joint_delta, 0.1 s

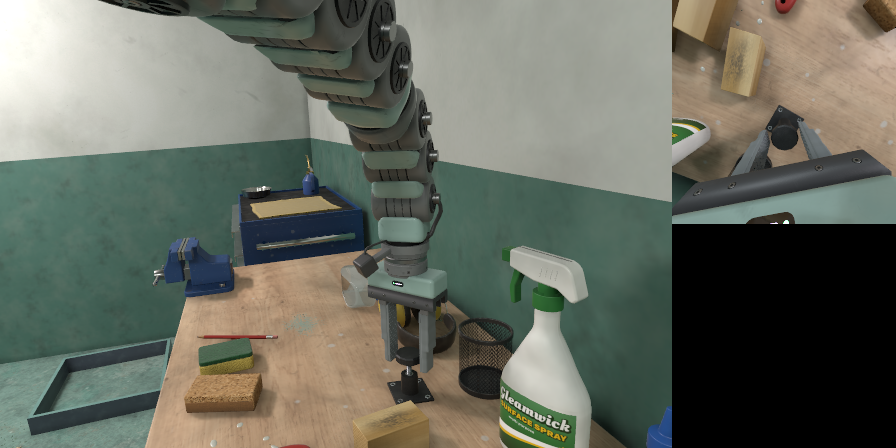R joints -1 26 -30 -5 -12 -21 -163, 498 417 64, 0 0 -100, -75 66 0, 51. Torso joints 497. Base. Camera 379 -201 434, 3 97 -23, 100 -5 -7

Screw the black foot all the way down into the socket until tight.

R500500500500500500501482
